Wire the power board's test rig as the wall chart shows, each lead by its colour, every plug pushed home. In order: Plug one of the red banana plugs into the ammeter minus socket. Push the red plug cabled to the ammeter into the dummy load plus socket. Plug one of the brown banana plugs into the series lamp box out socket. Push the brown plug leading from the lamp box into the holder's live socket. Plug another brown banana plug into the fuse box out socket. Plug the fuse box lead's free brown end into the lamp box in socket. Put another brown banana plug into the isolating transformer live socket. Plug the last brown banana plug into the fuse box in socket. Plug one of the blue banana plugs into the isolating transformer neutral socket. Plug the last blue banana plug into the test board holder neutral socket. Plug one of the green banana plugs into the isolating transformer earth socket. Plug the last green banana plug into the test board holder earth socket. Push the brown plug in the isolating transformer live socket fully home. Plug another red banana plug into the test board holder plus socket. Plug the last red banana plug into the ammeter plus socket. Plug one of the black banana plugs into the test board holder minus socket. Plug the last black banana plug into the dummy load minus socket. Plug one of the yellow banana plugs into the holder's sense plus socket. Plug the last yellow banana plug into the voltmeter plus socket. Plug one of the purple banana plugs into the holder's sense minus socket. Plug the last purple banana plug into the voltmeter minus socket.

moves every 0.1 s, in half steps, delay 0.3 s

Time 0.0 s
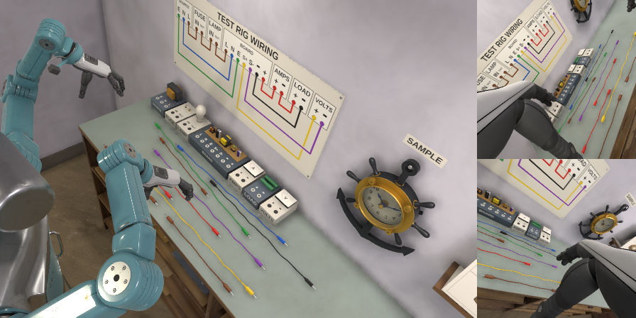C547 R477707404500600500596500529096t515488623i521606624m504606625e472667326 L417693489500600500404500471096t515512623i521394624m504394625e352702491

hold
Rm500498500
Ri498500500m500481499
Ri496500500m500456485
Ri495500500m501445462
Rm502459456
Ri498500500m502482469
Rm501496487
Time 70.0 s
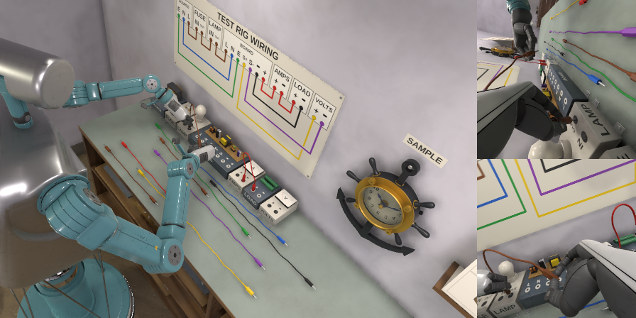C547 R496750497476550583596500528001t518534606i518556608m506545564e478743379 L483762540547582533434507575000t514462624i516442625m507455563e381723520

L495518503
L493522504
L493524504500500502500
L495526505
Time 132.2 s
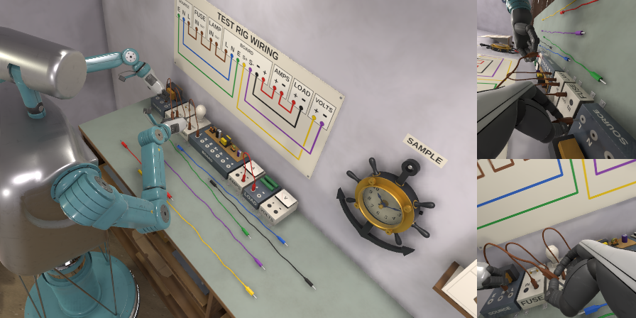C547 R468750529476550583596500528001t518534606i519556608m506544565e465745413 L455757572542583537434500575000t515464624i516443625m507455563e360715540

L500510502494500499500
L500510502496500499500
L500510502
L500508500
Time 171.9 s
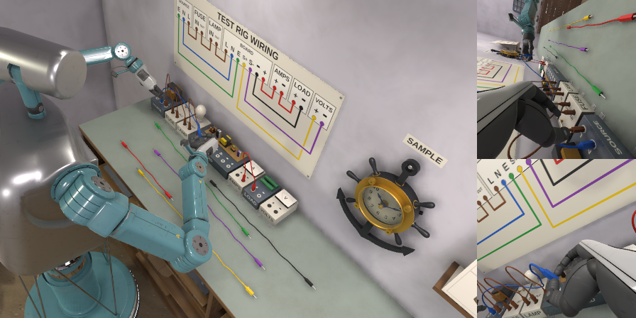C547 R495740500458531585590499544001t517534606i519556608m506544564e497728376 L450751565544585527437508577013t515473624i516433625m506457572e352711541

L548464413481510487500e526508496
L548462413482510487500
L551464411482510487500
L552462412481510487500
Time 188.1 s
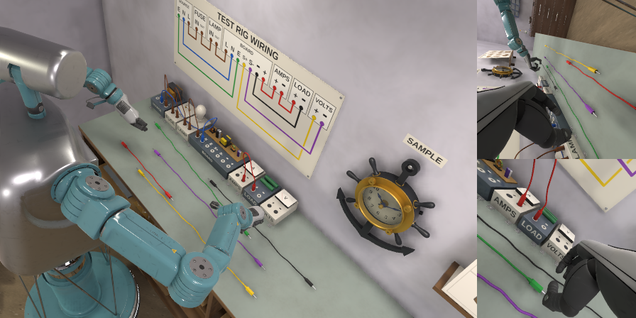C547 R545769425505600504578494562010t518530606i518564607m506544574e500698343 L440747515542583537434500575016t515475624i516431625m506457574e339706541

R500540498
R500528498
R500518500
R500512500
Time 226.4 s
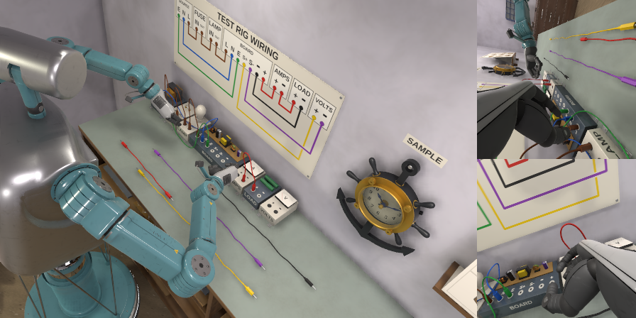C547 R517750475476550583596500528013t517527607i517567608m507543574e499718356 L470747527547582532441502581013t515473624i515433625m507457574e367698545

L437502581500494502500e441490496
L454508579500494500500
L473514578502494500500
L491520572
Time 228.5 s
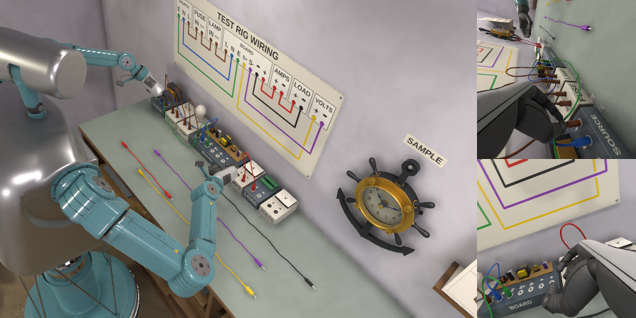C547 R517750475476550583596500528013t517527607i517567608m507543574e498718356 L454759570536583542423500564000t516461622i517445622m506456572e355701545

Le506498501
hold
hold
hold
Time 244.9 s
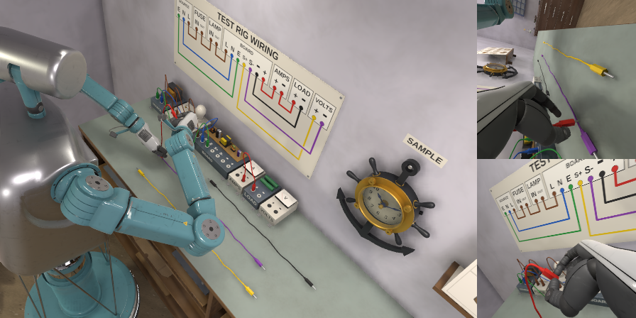C547 R473719497445550567575495566001t517535606i519556608m506545565e504716382 L460770503543585530434507575012t515472625i515434626m507457574e363712541

L498500501495474505500
L500500502495476503500t500495500i501506500
L501500502498486501500t500495500i501506500
Lt500495500i501506500
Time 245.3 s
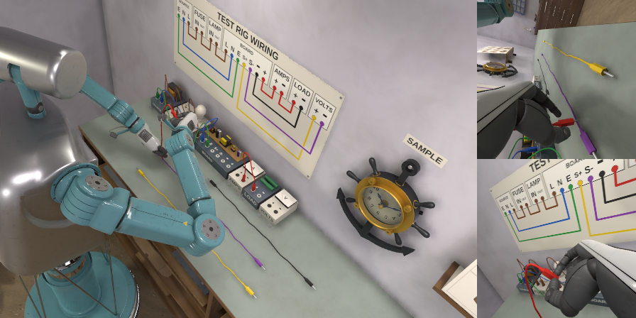C547 R473719498445550567575495566001t517535606i519556608m506545565e504716382 L460771503542585531431507572011t515472625i515435626m507457574e363714540

Lt500495500i501506500
Lt500497499i500504499
L498500500t501492497i501509496m500500498
Lt501487495i502513494m500500497
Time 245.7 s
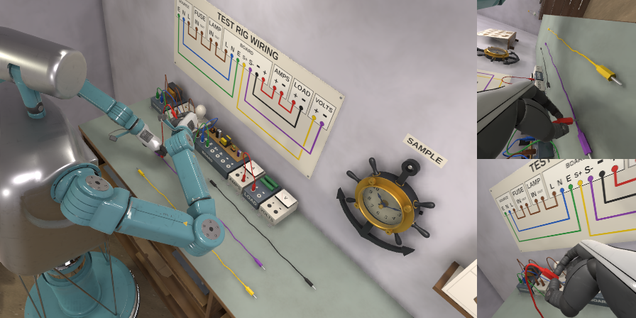C547 R473719497445550567575495566001t517535606i519556608m506545565e504716382 L460771504536587534423508563002t515466625i516442626m507457574e363717538

L500500500t501486495m500500497
Lt501486495i502513495m500500497
Lm500500497
Lm500500497
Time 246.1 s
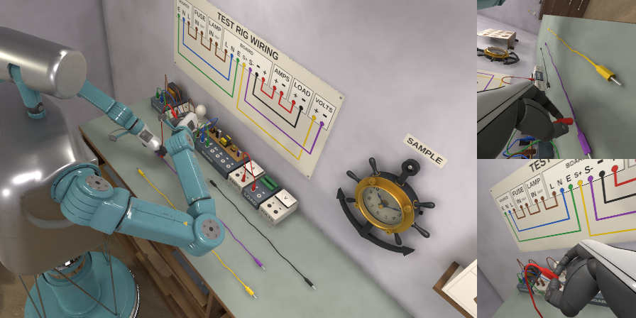C547 R473719497445550567575495566001t517535606i519556608m506545565e504716382 L460771504536587534423508564000t515465624i516444625m507457572e363717538

Lt502487496m500500497
hold
L500498500m500500497
L500490500
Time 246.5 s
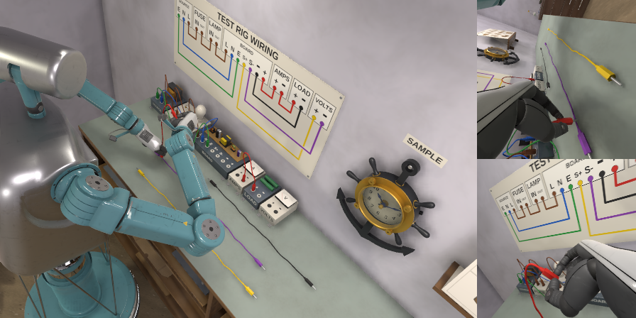C547 R473719497445550567575495566001t517535606i519556608m506545565e504716382 L460771504536587534423508564000t515464624i516444625m507456568e363717538

L500476500m500500497
L500456500
L500438500
L500430500m500499499
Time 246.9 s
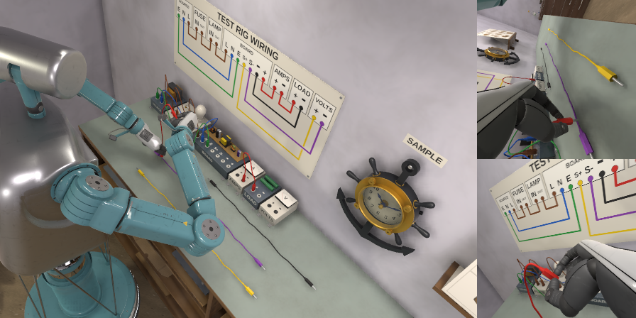C547 R473719498445550567575495566001t517535606i519556608m506545565e504716382 L460769504536587534423508564000t515465624i516444625m507456565e363717539

L500430500
L500444500
L500464500
L500482500e505484505
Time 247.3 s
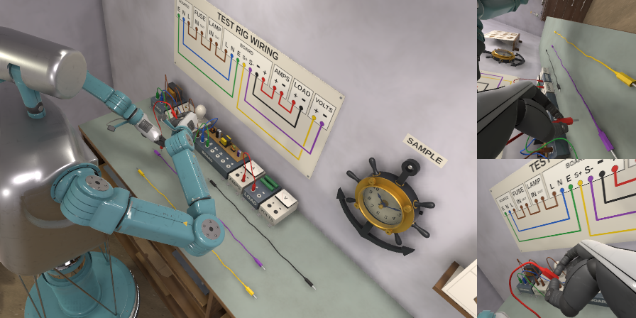C547 R473719497445550567575495566001t517535606i519556608m506545565e504716382 L460756504537587534423508564000t515465624i516444625m507456563e363711541

L500494500
hold
hold
B500498500
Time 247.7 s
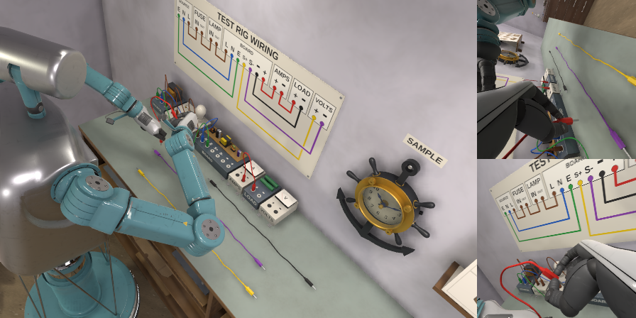C547 R473719497445550567575495566001t517535606i519556608m506545565e504716382 L460749504536587534423508564000t515465624i516444625m507455563e364707543

B500492500
B500482500
B500472500
B500463500
B500455500
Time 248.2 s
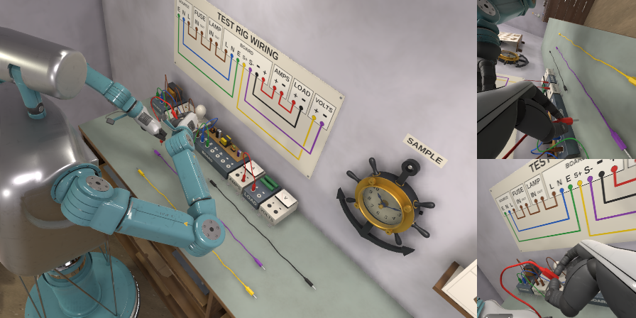C547 R474719497445550567575495566001t517535606i519556608m506545565e505716381 L460749503537587533423508564000t515465624i516444625m507455563e365706542

B500449500
B499443499
B499438499
B500435500
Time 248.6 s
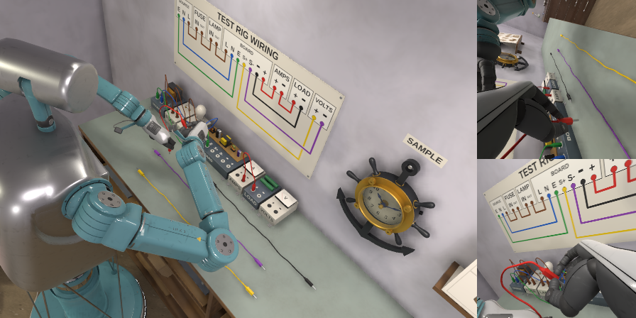C547 R484719485445550567575495566001t517535606i519556608m506545565e515716370 L471750491537587533423508564000t515465624i516444625m507455563e375706530

B500434500
B500433500
B500434500
B500437499
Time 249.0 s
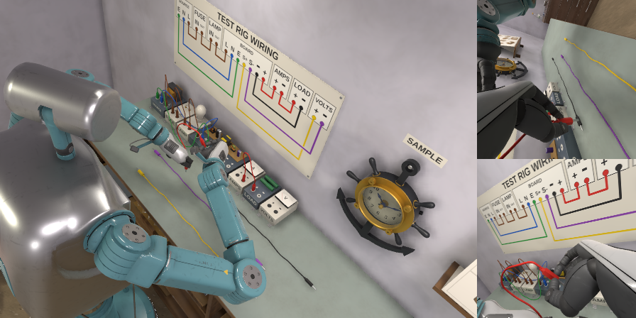C547 R502719464445550567575495566001t517535606i519556608m506545565e533716349 L488749470537587534423508564000t515465624i516444625m507455563e393706510

B500442499
B500447500
B500454500
B500461500
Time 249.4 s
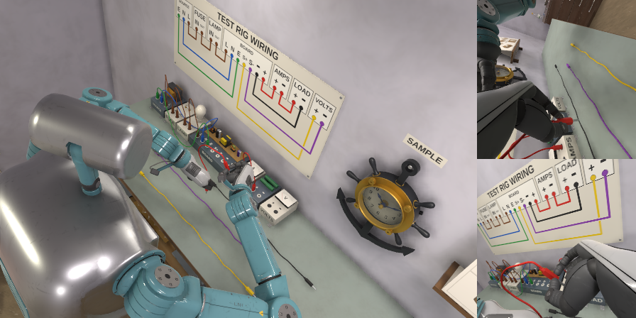C547 R522719442445550567575495566001t517535606i519556608m506545565e552716327 L508749448537587534423508564000t515465624i516444625m507455563e412706488

B500470500
B500479500
B500489500
hold
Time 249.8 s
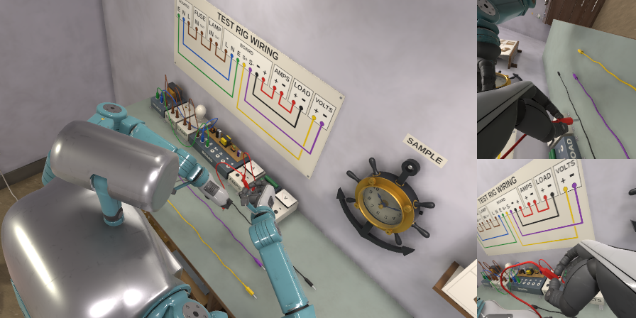C547 R536719426445550567575495566001t517535606i519556608m506545565e566716311 L522749432536587534423507564000t515465624i516444625m507455563e426706472

hold
hold
hold
hold
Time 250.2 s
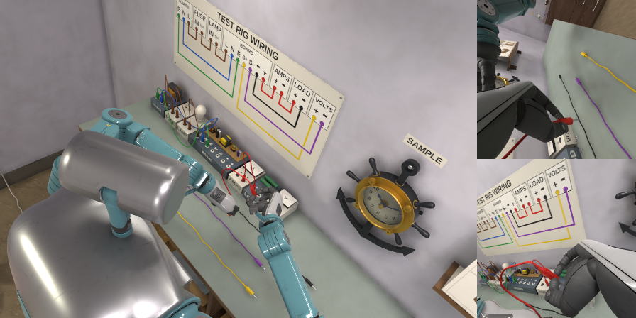C547 R540719421445550567575495566001t517535606i519556608m506545565e570716306 L526749427536587534423507564000t515465624i516444625m507455563e430706467

hold
hold
R499504504500502500500 L497500512
R500510508500504500500 L496500526502502500500
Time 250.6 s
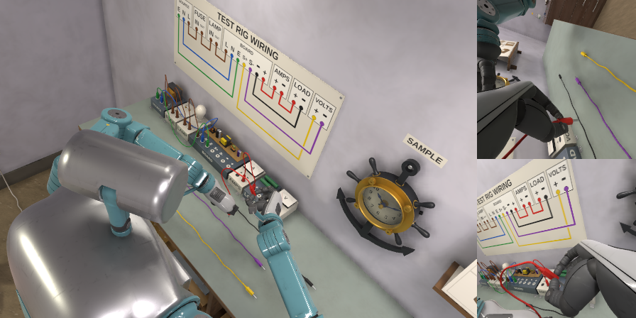C547 R539719422445550567575495566001t517535606i519556608m506545565e570716306 L526749428537587534423508564000t515465624i516444625m507455563e430706467

R498518516500508502500 L492502548502504500500
R499526522500510502500 L488502567504506499500
R497532528500512500500 L484504581504506499500
R497534530498514500500 L485504587504506499500
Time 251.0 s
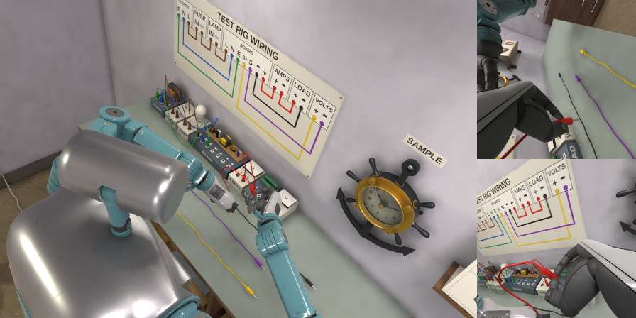C547 R539720423446550568576495564001t517535606i519556608m506545565e569717307 L525750431537587534424507565000t515465624i516444625m507455563e429705468

R496536532498516501500 L484504591506508501500
R498536533500514502500 L483502593506508501500
R497536530500514502500 L484502591506506499500
R497534530500514502500 L484504591506506499500t503486496i502513496
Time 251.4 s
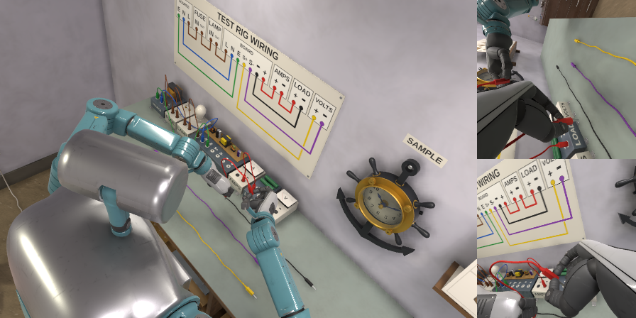C547 R539727429452550572582496557001t517535606i519556608m506545565e565724313 L522750449539585535427505568000t515465624i516444625m507455563e420700469

R497534530500516502500e472524530 L484504591506508501500
R496536532500516500500 L487504587504508501500
R498536533498514500500 L495508577504506499500
R497536530498514501500 L504510567504504499500
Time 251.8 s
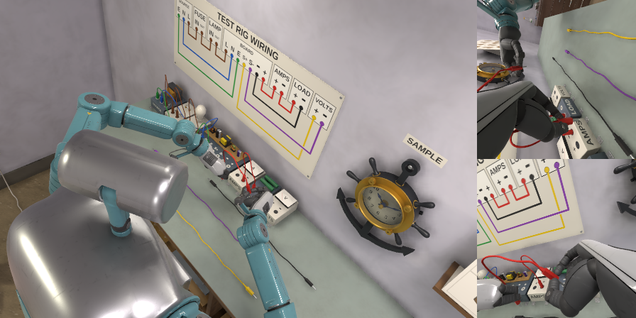C547 R539734436459549577588498548001t517535606i519556608m506545565e558731319 L519751468540584536430502572000t516464624i516443626m507455563e415695470

R497534530500514502500 L516514553
R497534530500514502500 L525516541502502500500
R497532528500514502500 L530520530
R498528526500512500500 L529518526
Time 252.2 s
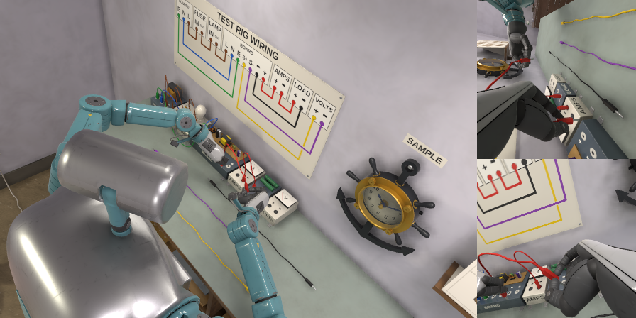C547 R538742443467550580592499539001t517535606i519556608m506545565e552736326 L518753484542583537433501575000t516464624i516443626m507455563e416697470

R499522520500508500500 L522512520
R499514512500506500500 L514508512
Le508496500
R500502502 L502500500
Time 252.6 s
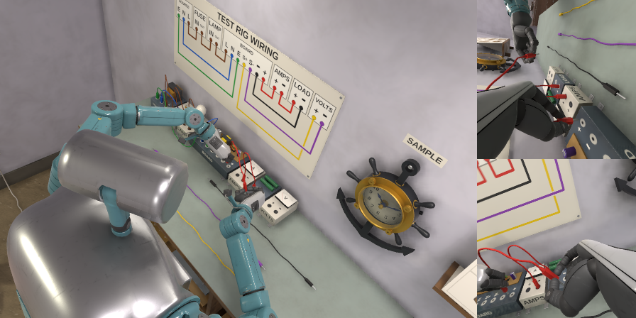C547 R538749449474550583595499530001t517535606i519556608m506545565e544740331 L524756491542583537434500575000t516464624i516443626m507455563e424701469

hold
hold
hold
Lt501487495
